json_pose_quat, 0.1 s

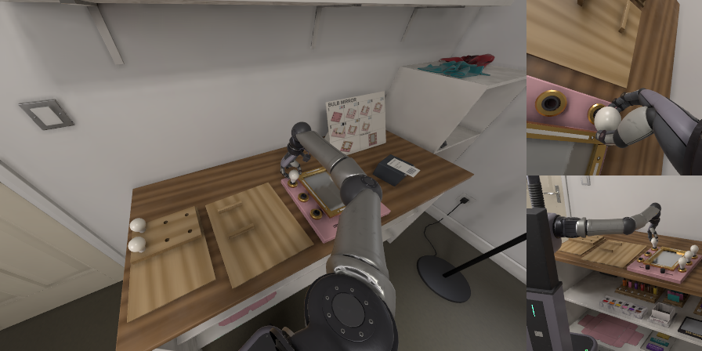R 456 -515 88, -31 -36 -88, 66 59 -47, 39, tips 12 14 105, 20 65 105, 6 65 105, -8 34 52. Base. Head -40 43. Camera 114 -56 600, 56 -47 -68, -64 -76 0
{"arm": {"position": [0.456, -0.515, 0.088], "rotation": [0.070, -0.391, -0.888, 0.233], "gripper": 0.039, "thumb": [0.012, 0.014, 0.105], "index": [0.020, 0.065, 0.105], "middle": [0.006, 0.065, 0.105], "ring": [-0.008, 0.034, 0.052]}, "base": [0.000, 0.000, 0.000], "head": [-0.700, 0.749]}

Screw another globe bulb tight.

{"arm": {"position": [0.458, -0.517, 0.088], "rotation": [0.141, -0.659, -0.712, 0.198], "gripper": 0.024, "thumb": [0.014, 0.032, 0.101], "index": [0.019, 0.057, 0.104], "middle": [0.005, 0.056, 0.103], "ring": [-0.008, 0.034, 0.051]}}
